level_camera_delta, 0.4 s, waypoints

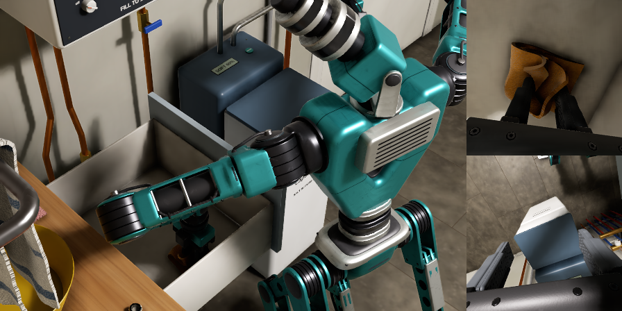R 263 1023 1413, 0 100 0, -84 0 -54, 94. L -91 1374 1031, -4 100 4, 73 6 -68, 34. Camera 2041, 0 71 71, 100 0 0

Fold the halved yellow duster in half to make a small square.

R500500500 L505500495499500498500
